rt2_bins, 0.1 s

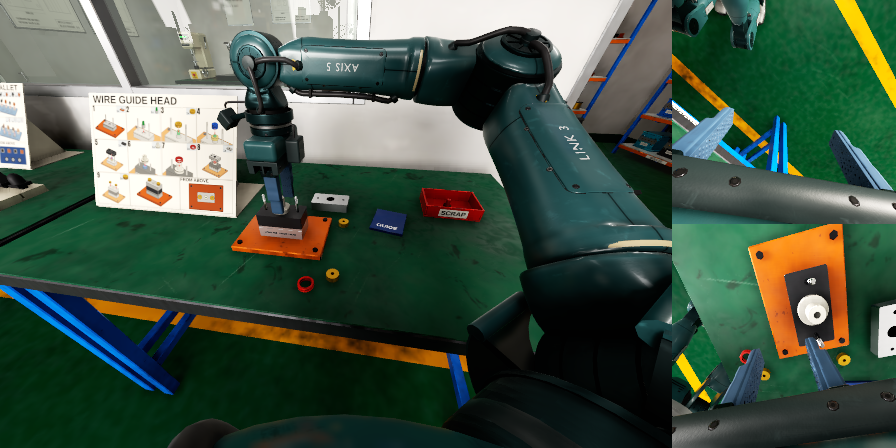R 475 -124 130, 0 0 -100, 80 -60 0, 49. L 264 387 240, 0 0 -100, 0 100 0, 110. Base. Head -28 37. Camera 106 -41 346, 71 -37 -60, -47 -88 0

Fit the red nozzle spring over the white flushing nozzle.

0 111 129 125 128 128 128 142 128 128 128 128 128 128 0 128 128 128 128 128
